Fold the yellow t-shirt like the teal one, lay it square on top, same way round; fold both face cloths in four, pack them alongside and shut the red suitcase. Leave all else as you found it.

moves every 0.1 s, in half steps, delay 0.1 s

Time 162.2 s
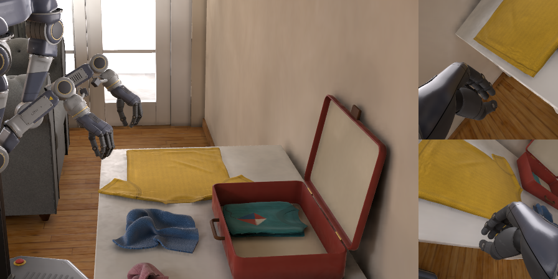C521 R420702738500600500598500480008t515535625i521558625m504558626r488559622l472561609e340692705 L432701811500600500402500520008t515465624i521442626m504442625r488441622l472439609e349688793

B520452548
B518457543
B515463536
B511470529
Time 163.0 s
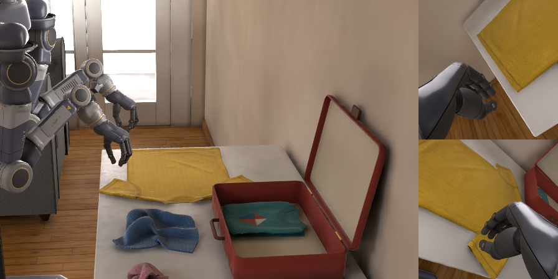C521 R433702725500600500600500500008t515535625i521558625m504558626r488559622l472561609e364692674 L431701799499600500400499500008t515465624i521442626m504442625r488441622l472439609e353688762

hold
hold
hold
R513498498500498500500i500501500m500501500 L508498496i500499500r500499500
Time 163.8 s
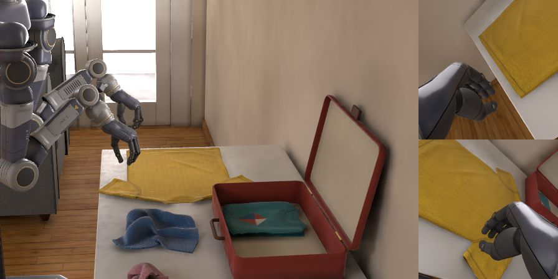C521 R442700725499600500600501504012t515533625i521560625m504560626r488561622l472563609e370692678 L437701799499600500400499499012t515467624i521440626m504440625r487439622l472438609e355691772

R580490496501488498500t500497500i500503500m500503500r500503500l500504500 L556492492t500503500i500497500m500498500r500497500l500497500
R584490495501488498500 L560494493501496498500t500502500
R582492497500488500500t500497500i500503500m500503500r500503500l500503500 L560494493t500503500i500497500m500497500r500497500l500497500
R582494497500488500500i500503500 L560494491499496497500m500498500
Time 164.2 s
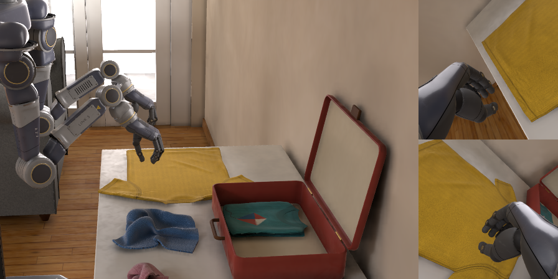C521 R461699725499600500599501514018t515530625i521563625m504564626r488564622l472567609e383691683 L450700797499600501400499496017t515470624i521437626m504437625r487436622l472435609e361692794

R580494496501490498500t500497500i500504500m500503500r500503500l500503500 L560494491t500503500i500497500m500497500r500497500l500497500
R580496496501490498500t500497500 L560496491500496500500
R579496498501488498500t500496500i500503500m500503500r500503500l500503500 L560496493500496500500t500503500i500498500m500497500r500497500l500497500e555476560
R577496497501488498500m500503500 L560496491499496497500l500498500e556474547
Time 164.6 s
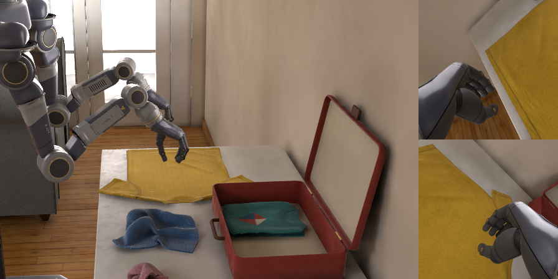C521 R479698724499600500597501522025t515527625i521567625m504567626r488567622l472569609e396688686 L464699796499600500400499494023t515473624i521434626m504434625r487433622l472431609e373687809

R577496497501488498500t500497500i500503500m500504500r500503500l500503500 L560498493501496498500t500503500i500497500m500497500r500497500l500497500
R577498497501488498500r500503500l500503500 L560498493
R575498498501488498500t500497500i500503500m500503500r500504500l500504500 L560498491500496500500t500503500i500497500m500497500r500497500l500497500
R575498498501490498500t500497500 L562498492
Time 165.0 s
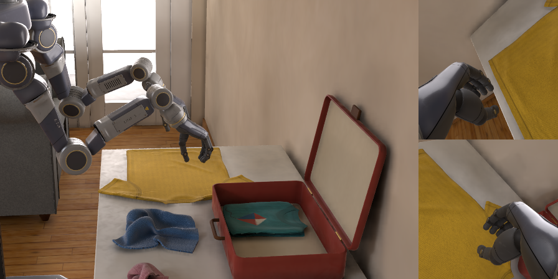C521 R496698724499600500595501532032t515524625i521570625m504571626r488571622l472573609e409682687 L478699794499600500400499491029t515475624i521431626m504431625r487430622l472428609e386682815

R575500498501490498500i500502500 L561498494499496497500
R575504498500490500500 L561504494
R573512498500490500500 L561512494
R571524497501488498500 L561522494
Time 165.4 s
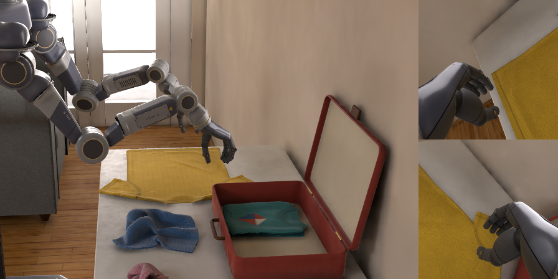C521 R512699724499600500593501538035t515522624i521572625m503572626r488573622l472575609e418675688 L490700793499600500401499489032t514477624i521430626m504430625r487429622l472427609e395677816

R570536499501490498500 L561530494e544472496
R561540500501492498500 L555534494
R552536501501492498500 L548532496
R538528501501494498500 L535524495
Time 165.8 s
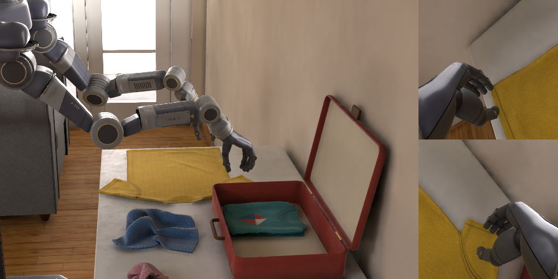C521 R528708724499600500589501546036t515522625i521572625m503572626r488573622l472575609e431661690 L505708792499600500401499489032t514477624i521430626m504430625r487429622l472427609e406671814

R525518500501496498500 L522514497
R510510501 L509508499
hold
L498498499
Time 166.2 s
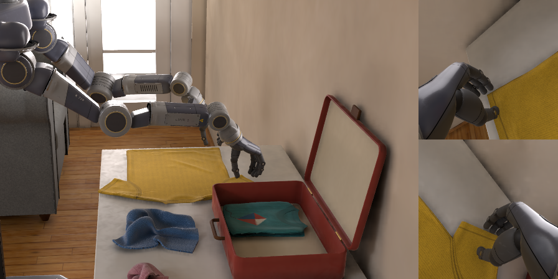C521 R532710724499600500588501547036t515522625i521572625m503572626r488573622l472575609e435656691 L509710791499600500401499489032t514477624i521430626m504430625r487429622l472427609e408670813

hold
hold
hold
R494498498
hold
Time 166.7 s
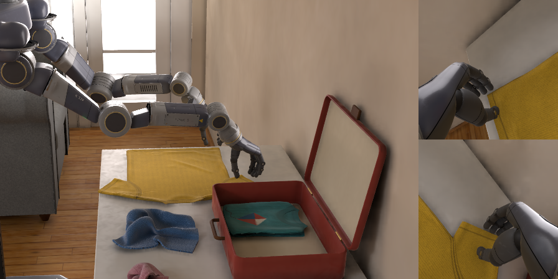C521 R532710724500600500588500547036t515522625i521572625m503572626r488573622l472575609e435656691 L509710791500600500401500489032t514477624i521430626m504430625r487429622l472427609e408670813

hold
hold
R496500499 L498502499
R496504501 L498504499
R496508501 L496508499
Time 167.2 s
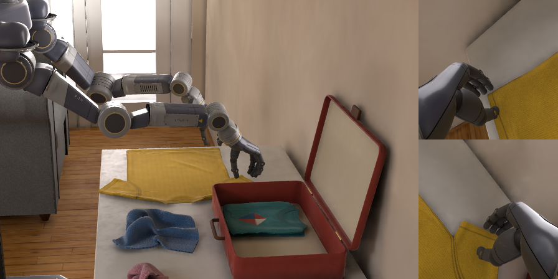C521 R532711724500600500588500547036t515522624i521572625m503572626r488573622l472575609e434657691 L509711791500600500401500489032t514477624i521430626m504430625r487429622l472427609e408670813

R496510499 L496512499
R498512499 L496514499
R498514499 L496514499
R496514501 L496514499
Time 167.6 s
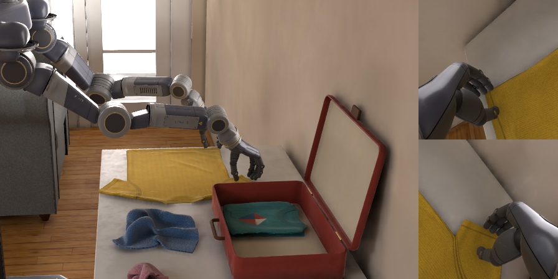C521 R532714724499600500588501547036t515522625i521572625m503572626r488573622l472575609e435656691 L508714791500600500401500489032t514477624i521430626m504430625r487429622l472427609e407671812

R496512501 L496512499
R496508499 L496510499
R496506499 L498506499
Rm501501500
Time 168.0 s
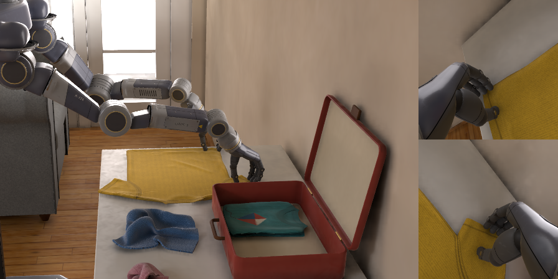C521 R532716724500600500588500547036t515521625i521572625m504571625r488573622l472575609e435655692 L508716791500600500401500489032t514477624i521430626m504430625r487429622l472427609e407671812

Lt501500500
Rt501500500 Li499500500
hold
Rt501502500i500498500m500499500r500498500l500498500 Lt501499500i500501500r500504500l500503500
R494506498t501507499r500494500l500495500 L496504499t501494499i500503499m500501499r500507500l500507500
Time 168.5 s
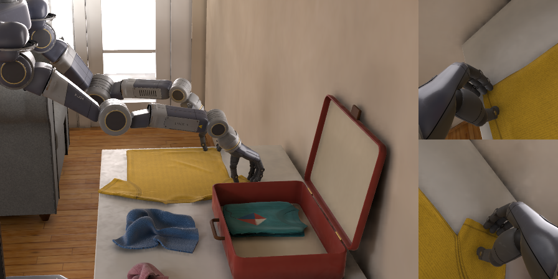C521 R532716724500600500588500547036t515521624i521572625m504571625r488573622l472574609e435655692 L508716791500600500401500489031t515477624i521430626m504430625r487430622l472428609e407671812

R492506497t501515497i499494499m500497499 Lt501489498i500506499m500503499
R491504495t502526493i499489498m500494499l500496500 L494504498t502481495i500510498m500505499
R491504495t503531488i499484495m500491497r500498500l500497500 L494504498t503474491i500514496m500507498
Rt503524490i500486496m500491498r500497500l500496500 L494502500t503474489i499515495m500508498r500502500l500502500
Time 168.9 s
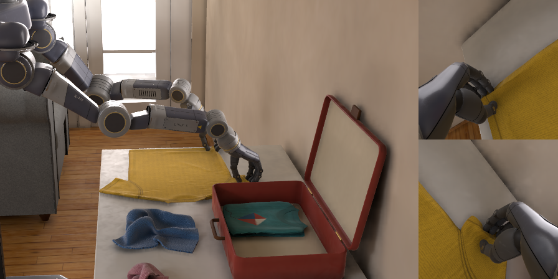C521 R531716724500600500588500547011t516540620i520564624m504567624r488567622l472569609e434656691 L508716791500600500401500489012t516463621i521438624m504434624r487436622l472434609e407671812

R491502497t501511495m500493499r500496500l501495500 L494500500t502484493m500507498r500503500l500503500
R491500495t501508497i500491498r500496500 L494500500t501488495i499509497r500504500l500504500
R491500495m500496500r500496500l500496500 L494500500i500510497m500503500
Rt501507498i499490498r500496500l500497500 Li500511497m500503500r500503500l501503500
